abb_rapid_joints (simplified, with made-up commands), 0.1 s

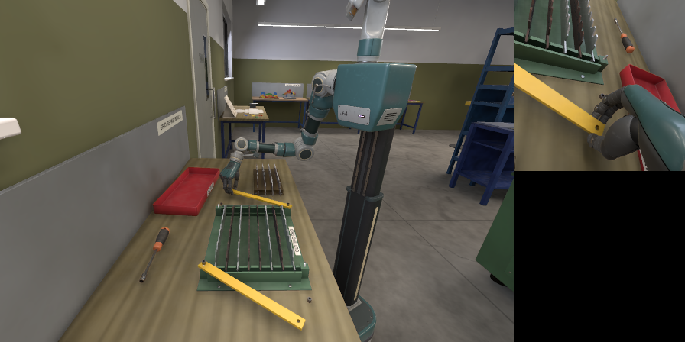R joints -7 20 26 95 52 -75 -53, 413 -354 34, -2 3 -100, 88 48 0, 18, tips 15 30 124, 24 64 125, 7 63 125, -10 42 56, -22 41 51. Torso joints 878. Base. Camera 843 574 553, -48 -79 -38, -86 51 2
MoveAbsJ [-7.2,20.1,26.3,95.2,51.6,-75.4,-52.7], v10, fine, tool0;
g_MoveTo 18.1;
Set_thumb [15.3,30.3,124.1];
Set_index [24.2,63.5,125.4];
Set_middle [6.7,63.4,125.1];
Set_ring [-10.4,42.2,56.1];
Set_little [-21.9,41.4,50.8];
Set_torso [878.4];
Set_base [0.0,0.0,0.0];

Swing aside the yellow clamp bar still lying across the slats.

MoveAbsJ [-7.0,20.1,26.2,94.7,51.6,-75.3,-52.9], v20, fine, tool0;
g_MoveTo 3.3;
Set_thumb [18.1,59.1,112.4];
Set_index [21.9,49.1,120.6];
Set_middle [5.2,48.9,118.7];
Set_ring [-10.6,42.4,55.9];
Set_little [-21.5,41.4,50.7];
